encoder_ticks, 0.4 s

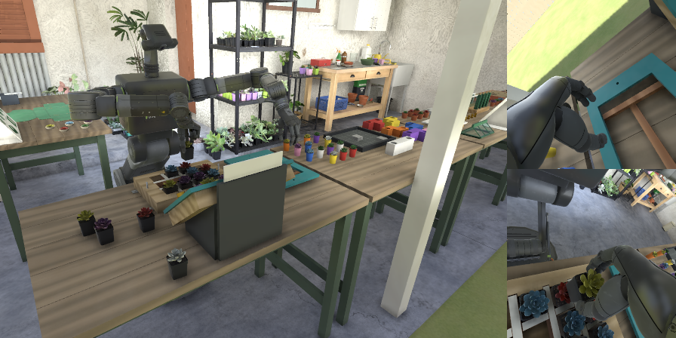R joints 106 27 -95 98 133 -73 -70, 370 -10 153, 0 0 -100, -71 70 0, 51, tips 15 13 125, 24 80 126, 6 79 125, -10 43 56, -22 42 51. L joints 124 68 -117 98 80 -56 35, 550 380 162, 0 0 -100, -100 0 0, 57, tips 15 -11 124, 23 -83 125, 6 -82 125, -10 -40 66, -21 -39 60. Torso joints 230. Base. Camera 1520 -559 627, -72 56 -41, 61 80 3
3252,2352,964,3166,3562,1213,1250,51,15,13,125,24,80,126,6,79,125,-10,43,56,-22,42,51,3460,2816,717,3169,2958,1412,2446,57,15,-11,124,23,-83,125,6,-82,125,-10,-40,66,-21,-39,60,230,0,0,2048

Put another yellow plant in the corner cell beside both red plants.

3212,2263,944,3130,3524,1280,1271,36,15,25,123,23,74,125,7,72,124,-10,43,56,-22,42,51,3462,2816,717,3170,2958,1409,2448,57,15,-11,124,23,-83,125,6,-83,125,-10,-40,65,-21,-39,60,230,0,0,2048
